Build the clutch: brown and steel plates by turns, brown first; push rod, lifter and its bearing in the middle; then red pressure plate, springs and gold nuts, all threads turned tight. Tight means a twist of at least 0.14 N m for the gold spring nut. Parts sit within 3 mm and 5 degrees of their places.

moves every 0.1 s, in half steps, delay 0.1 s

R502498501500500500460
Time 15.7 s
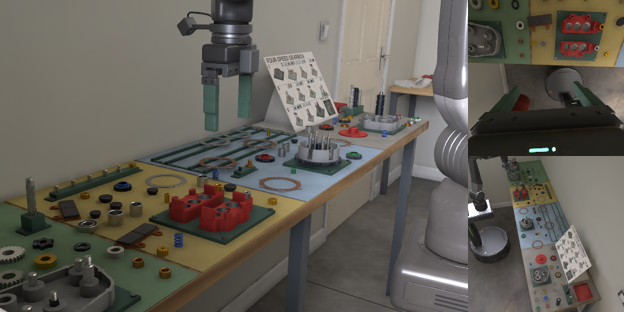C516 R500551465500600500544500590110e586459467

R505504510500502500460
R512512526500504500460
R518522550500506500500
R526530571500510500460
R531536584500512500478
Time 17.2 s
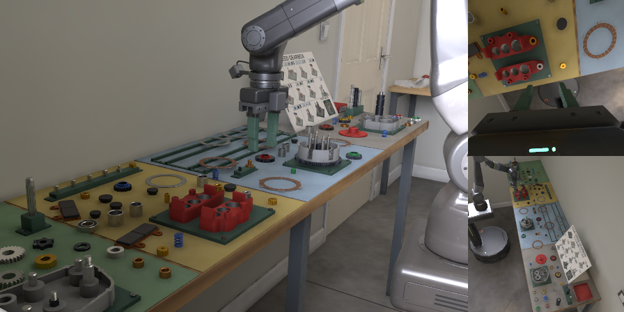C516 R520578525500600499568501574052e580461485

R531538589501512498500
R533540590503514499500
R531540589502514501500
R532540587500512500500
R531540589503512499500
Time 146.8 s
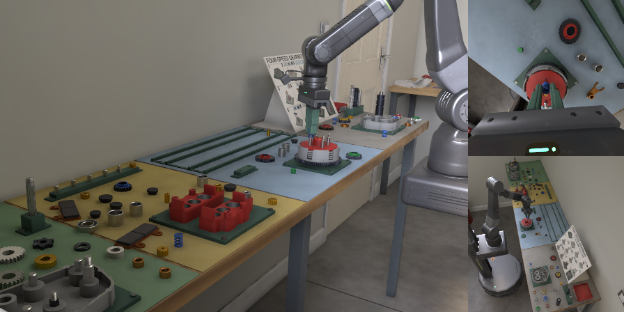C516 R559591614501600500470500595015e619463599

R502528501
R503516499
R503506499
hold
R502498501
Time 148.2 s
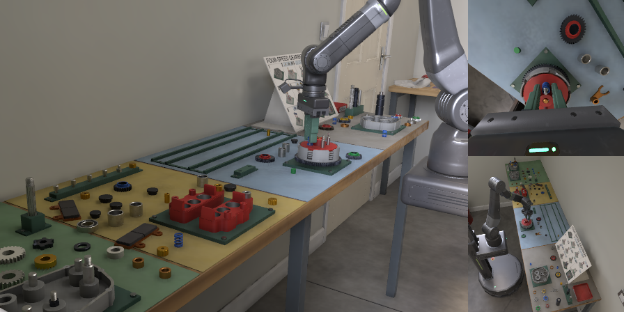C516 R559595614501600500470500595022e616465599

R505458503500500500505
R527454525
R551462547499502502500
R570478564
R579494573500502500500
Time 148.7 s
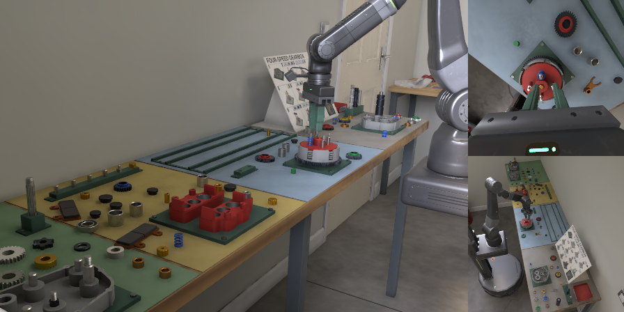C516 R566585621500600500471500596027e629460602

R579504577501502498500
R578506579
R577504580501502498500
R575504584502504501500
R572504584
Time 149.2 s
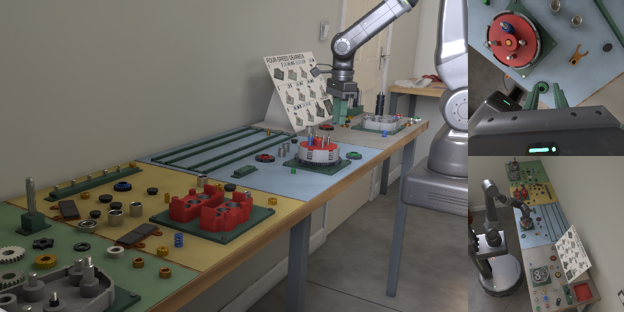C516 R587586643500600500473501596027e638458609

R571504586501502498500
R571504586501502498500
R571504586501502498500
R570502588
R570504588503502499500
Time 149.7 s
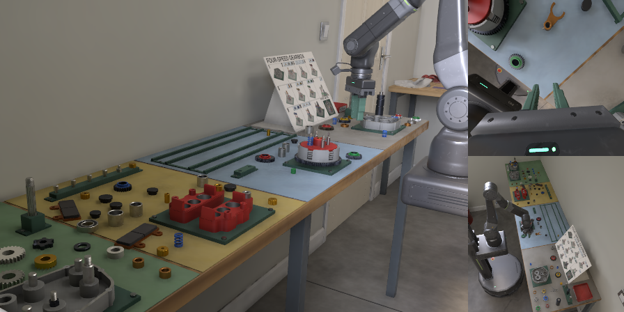C516 R606587666500600499475501597027e640459617

R571504586503504499500
R571504586
R570504588501502498500
R570504588
R570504588501502498500
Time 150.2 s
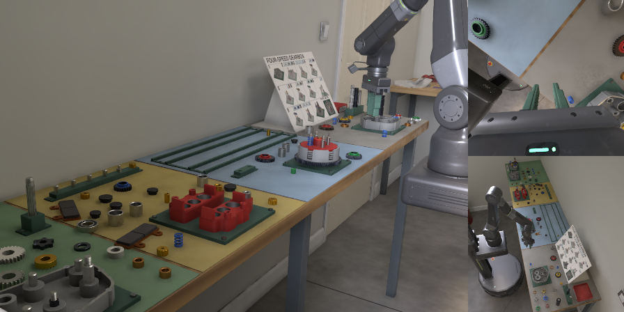C516 R627588692500600500477500597027e642462631

R567510584
R559532574501502498500
R549554560
R529558536
R510548514
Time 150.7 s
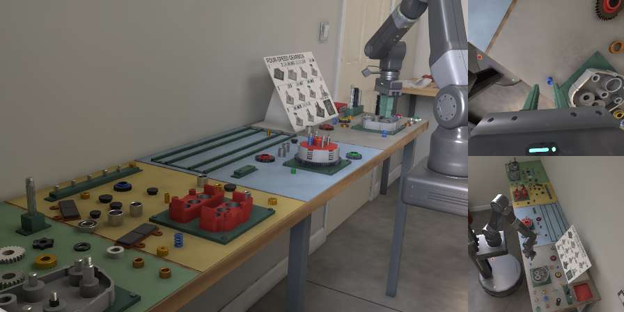C516 R641597710500600499479501598027e644469650

R502526501
hold
hold
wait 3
R498498496
hold
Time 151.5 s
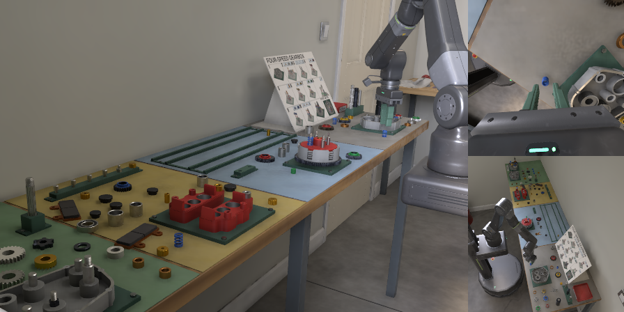C516 R642602711500600500478500598027e643471652

hold
hold
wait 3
R502516497
R502532497
R499536497
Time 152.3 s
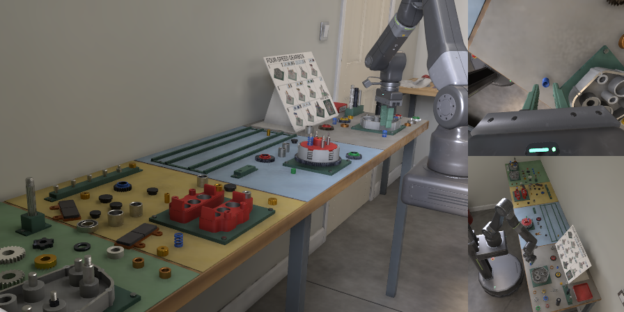C516 R642605710500600500478500598027e642472655

R499530497
R499518497
hold
hold
R501498498500502500472
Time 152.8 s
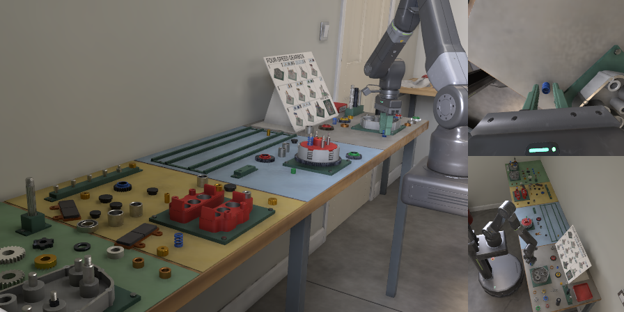C516 R642610710500600500479500598027e641474658

R501498498
hold
hold
hold
hold
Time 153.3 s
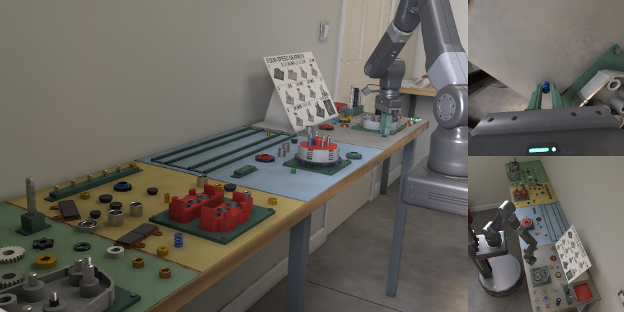C516 R642610710500600500479500598015e641474658

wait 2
R499478497
R499452497
R497422493
R491406487
R468424461
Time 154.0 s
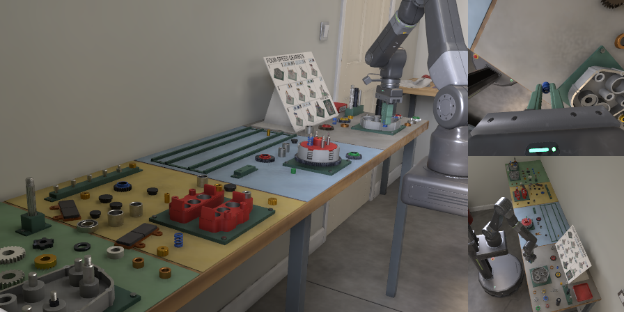C516 R640592708500600500479500598015e644467647

R446454432
R433476416
R430486412
R429490411
R429490411
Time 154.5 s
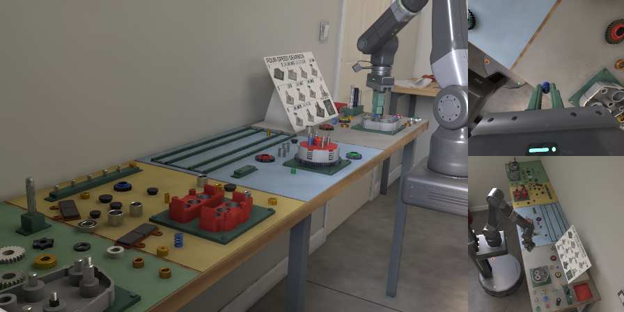C516 R622587686501600500479500598015e642461628

R429490411
R429492411
R429492411
R428492413
R428490413
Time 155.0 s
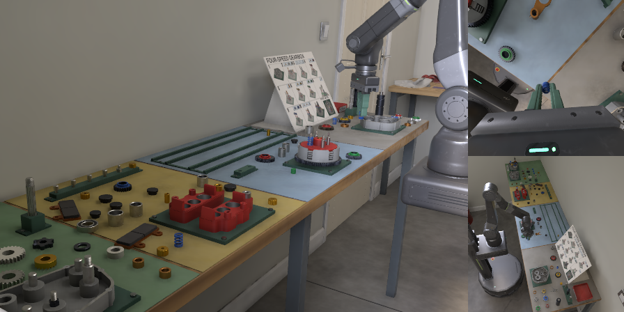C516 R604584664501600501479500598015e642458614

R428492413499500502500
R429492411
R429492411
R431494411
R435498408
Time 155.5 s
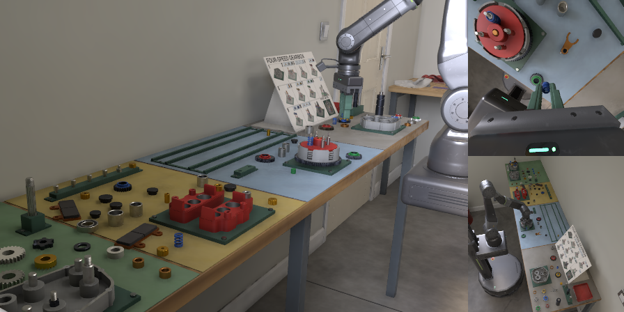C516 R585582640501600501479499598015e640457606

R439502406
R444504407
R458504425
R473504449
R486502474
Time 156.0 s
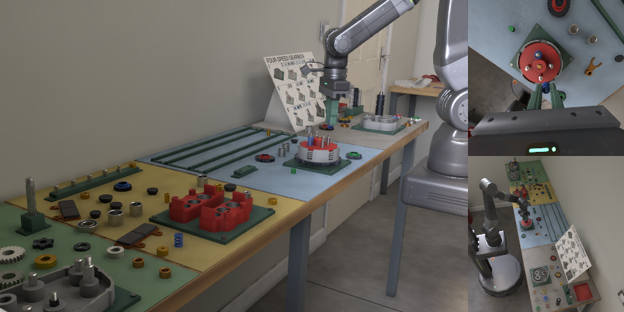C516 R573583618500600501479499598015e635458600

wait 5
R502500501
hold
R502500501
hold
R502500501
hold
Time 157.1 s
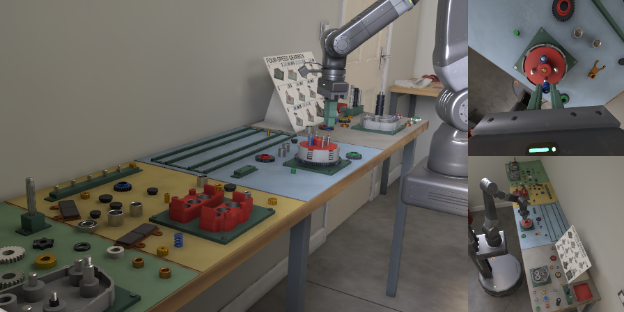C516 R572583618500600500479500598015e634458600

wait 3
R504506500
R506514499
R504516498
R503518499
R502524501
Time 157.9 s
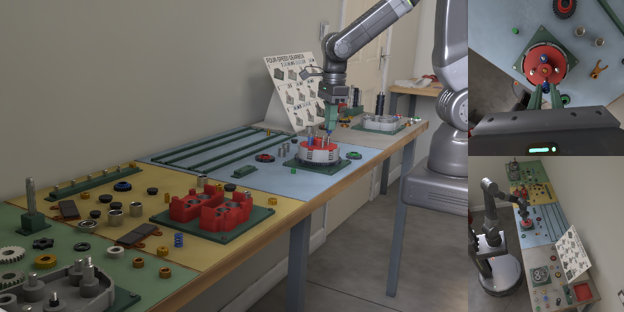C516 R573588617500600500479500598015e632459600

R502532501
R502532501
R500528500
R502516501
hold
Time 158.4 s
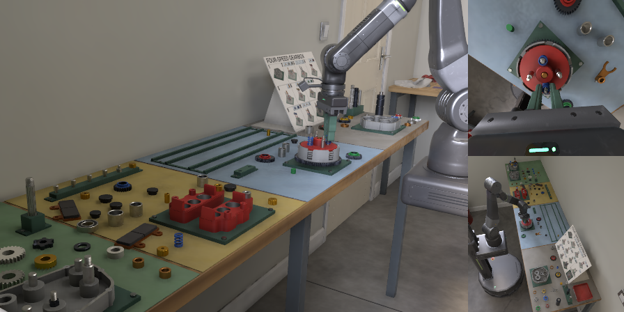C516 R573594617500600500479500598015e625461600

R503498499
hold
hold
hold
R502500501500500500510
R502500501500500500507
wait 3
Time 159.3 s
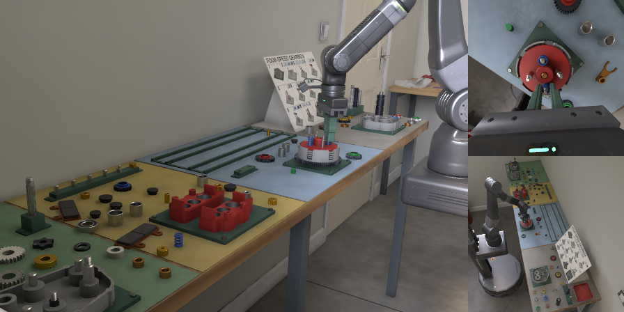C516 R573594617500600500479500598022e625461600

hold
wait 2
R500478500
R501460506500502500505
R501454532500510500500
R502462563500520500500
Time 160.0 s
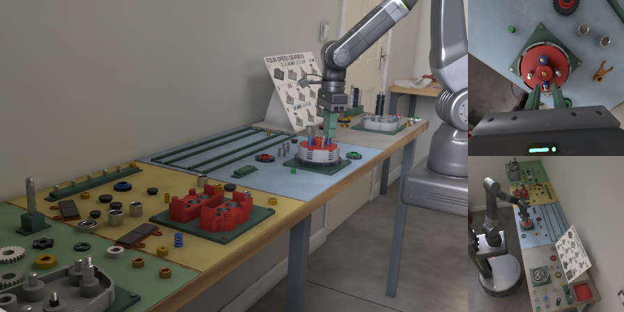C516 R573589619500600500481500598022e631459601

R502480589500528500500
R505498603500532500500
R512506607500532500500
R516506608502532501500
R522504607502534501500
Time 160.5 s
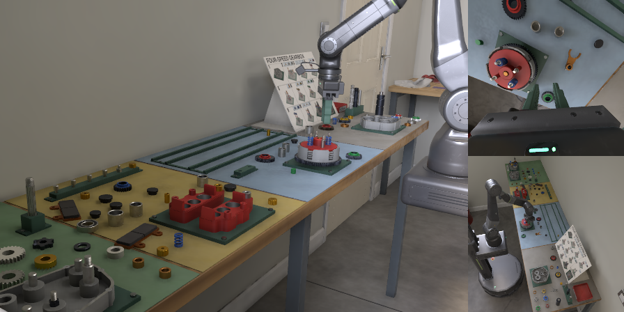C516 R574586644500600499508501600027e628461611

R528504604501534498500
R531502603503534499500
R533502604503534499500
R533502604500532500500
R530504605500532500500
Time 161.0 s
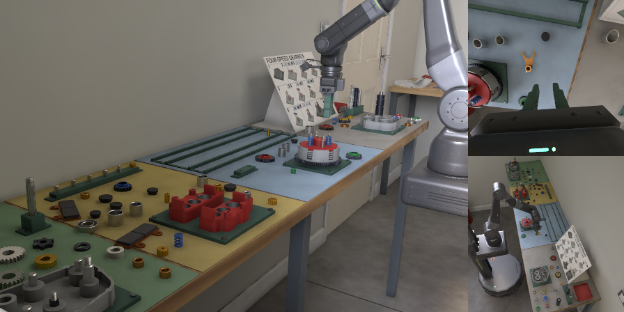C516 R582587673500600499539500592027e625464625

R530504605503534499500
R531502603503534499500
R532502602501532498500
R530502600500532500500
R529502602502534501500
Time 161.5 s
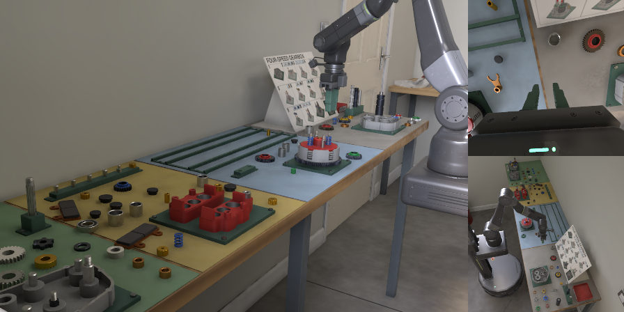C516 R590588702500600499566500576027e624470642

R529502602503534499500
R530502600501532498500
R530502600500532500500
R532502602502534501500
R530502600503534499500
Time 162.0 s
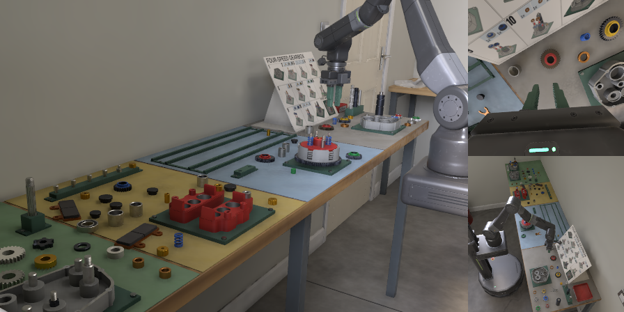C516 R597589731500600499586501551027e624481659

R529502602503532499500
R529506599502532501500
R525530583500528500500
R519552562500520500500
R511556535503512499500
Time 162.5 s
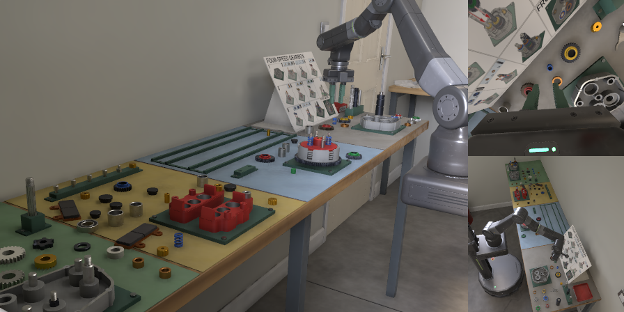C516 R605594757500600499597500524027e624497677

R504544512
R501524498
hold
R499498497500500500500
hold
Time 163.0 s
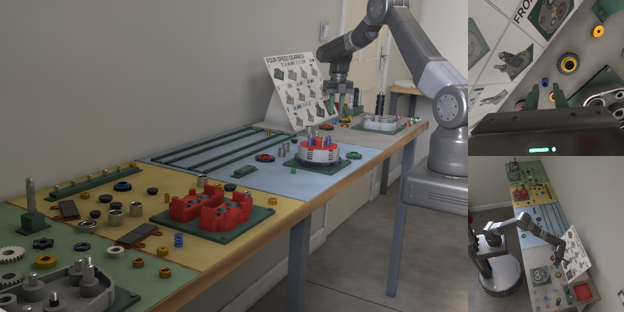C516 R606602760500600500598500521027e624500680

hold
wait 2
R500498496
R502496494
hold
hold
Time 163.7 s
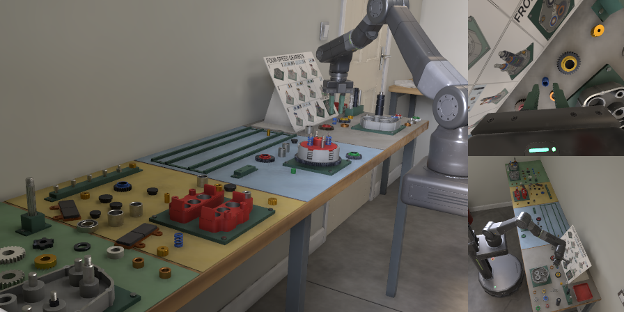C516 R606602760500600500598500521027e624500679

hold
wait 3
R498514499
R497530498
R498536499
R499528497
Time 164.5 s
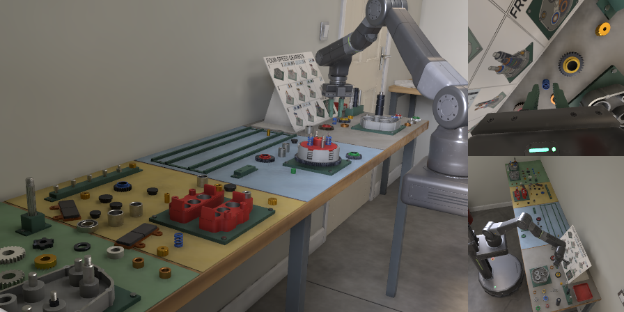C516 R605607760500600500598500521027e623502681

R502516497
hold
hold
R499498497500500500472
hold
hold
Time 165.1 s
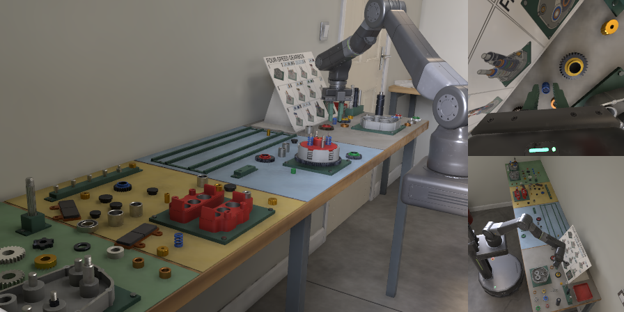C516 R605610760500600500598500521027e622503682

hold
hold
hold
R501478498
R501456498
R500426496
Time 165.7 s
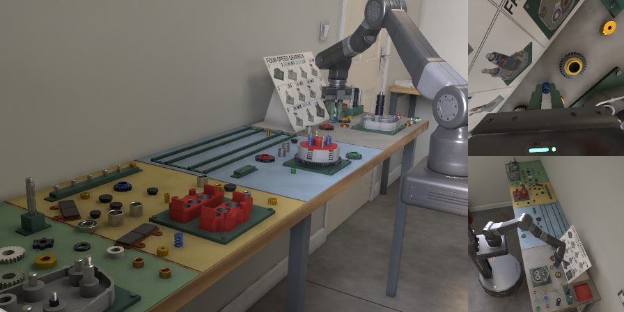C516 R605605760500600500598500521016e623501681

R499410487
R489422457
R479448425
R472470406
R472484399
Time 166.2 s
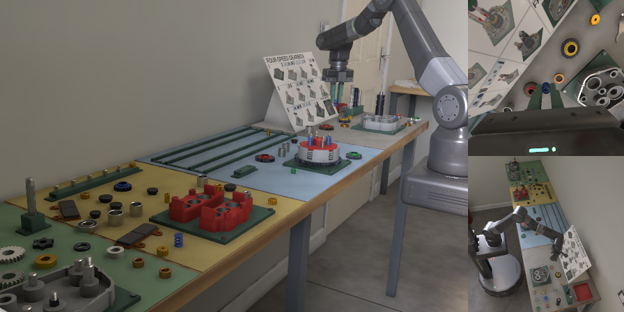C516 R601588746500600500598500521016e624486667

R472492396
R473492394
R473492394
R472490396
R472490396
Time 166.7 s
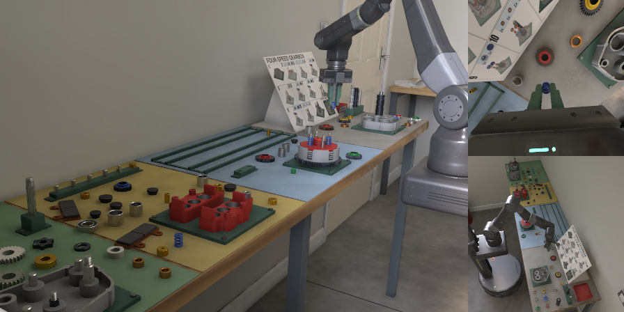C516 R593586715500600500598500521016e624474649

R472492396
R472492396
R472492396
R472490396
R472490396
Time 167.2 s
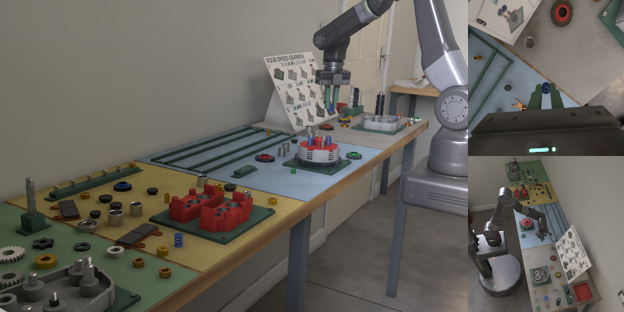C516 R585584687501600500598499521016e625466631

R472492396
R472492396
R473492397
R473492397
R471492398
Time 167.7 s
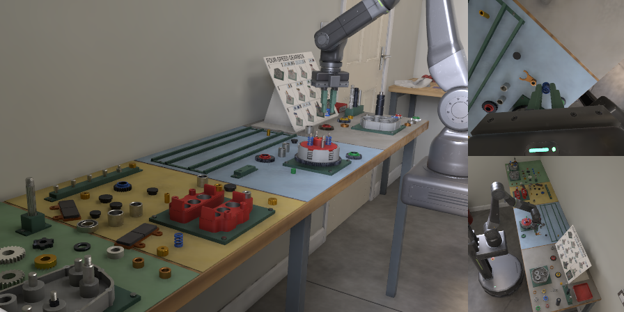C516 R577583659501600501598499521016e629461616

R470494400
R468496398
R465498399
R463500402
R461502409
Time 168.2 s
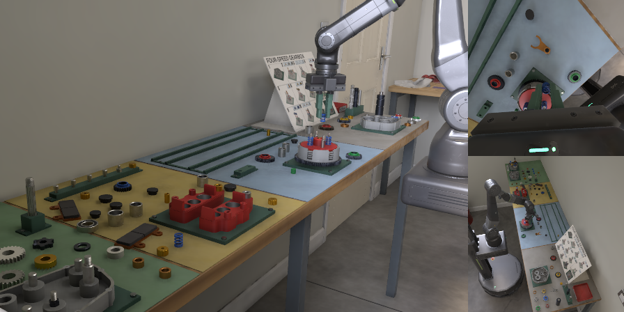C516 R569582634501600501598499521016e630460605

R467504429
R478504453
R489500476
hold
hold
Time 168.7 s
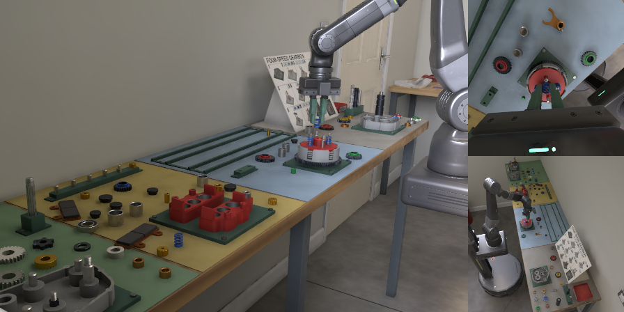C516 R564583622500600500598500521016e628460602

hold
hold
R502500501
R501502503
R502502504
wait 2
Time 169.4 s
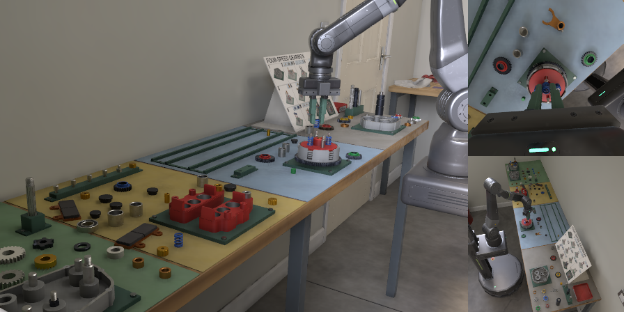C516 R564583623500600500598500521016e627460602

hold
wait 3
R502508501
R503516499
R503518499
R501518498
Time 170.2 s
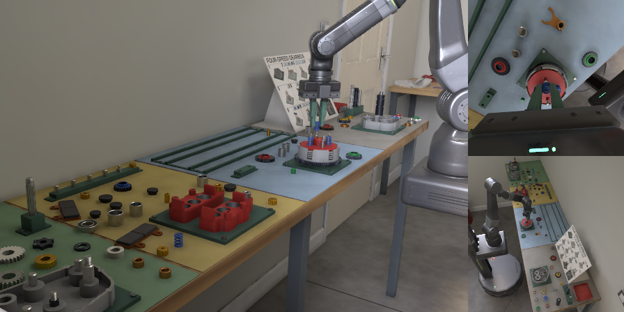C516 R564586623500600500598500521016e625461602

R500524500
R500530500
R502532501
R502528501
R502516501
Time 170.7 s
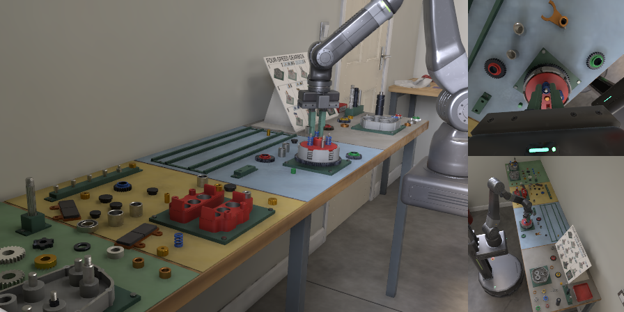C516 R564594623500600500598500521016e619463603

R503504499
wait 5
R500498500
hold
hold
hold
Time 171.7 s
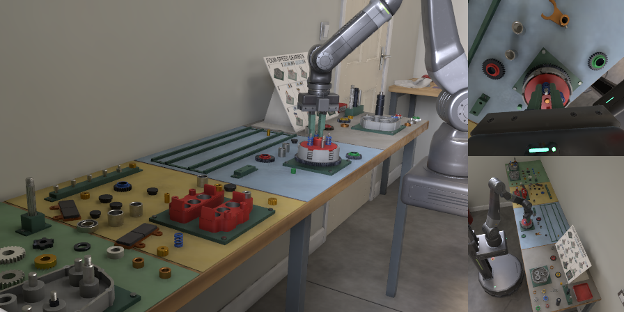C516 R564594623500600500598500521016e618464603

R503498499499500502510
R503498499499500502507
hold
hold
hold
hold
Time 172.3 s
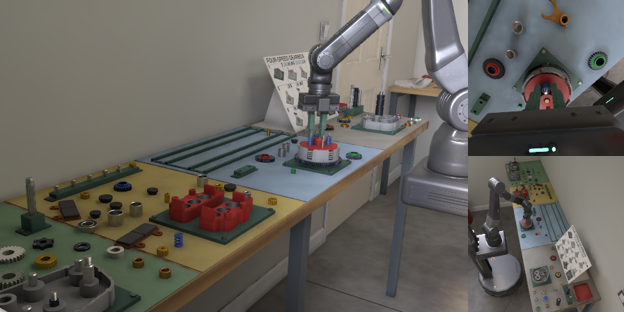C516 R564594622500600500598500521023e619463603

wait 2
R502484501
R502464501500496500500
R503442499500476500500
R503426499500454500500
R503422499502432501500
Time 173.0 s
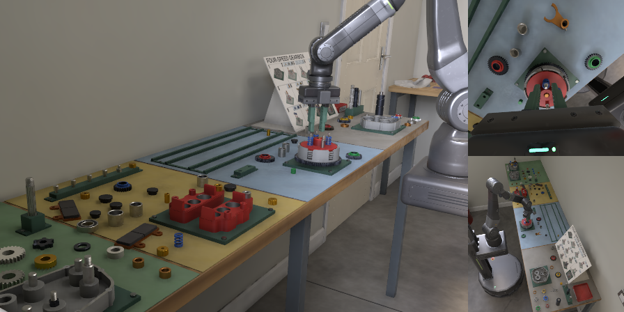C516 R564585622500600500594500533023e628460602

R502428501502420501500
R500446500501434498500
R500464500499454497500
R500482500500476500500
hold
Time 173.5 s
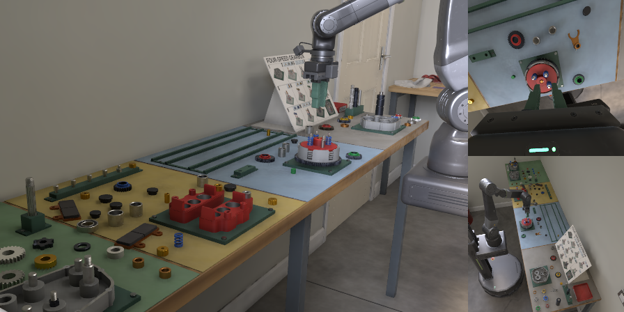C516 R564570622500600500562500578023e637458601

R503500499500500500500
hold
hold
B500505500
B501514500
B501524500
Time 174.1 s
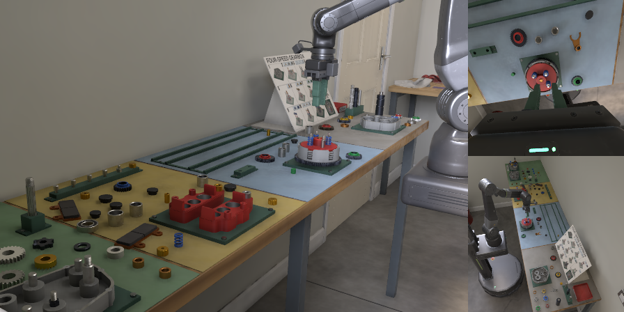C516 R564570622500600500562500579023e636458599

B501533499
B502541499
B502549499
R498500499 B502555500
B503560500
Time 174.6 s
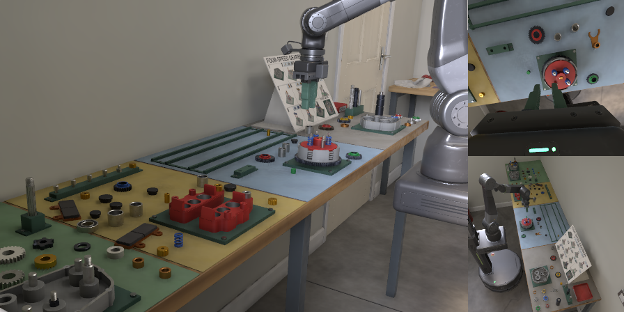C516 R551570604500600500562500579023e622458580

B503564499
B503567499
B503568499
B503567499
B503565499
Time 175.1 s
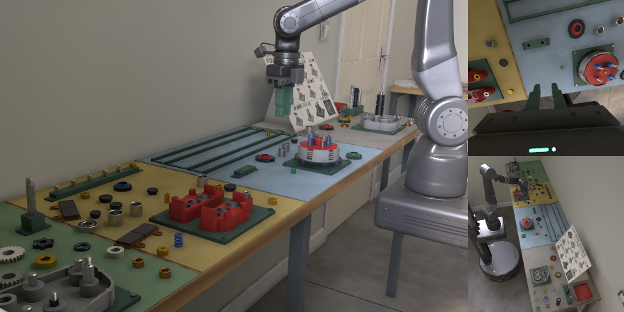C516 R530570575500600500562500578023e601458550

B503562499
B503558499
B502553499
B502546500
B501537500
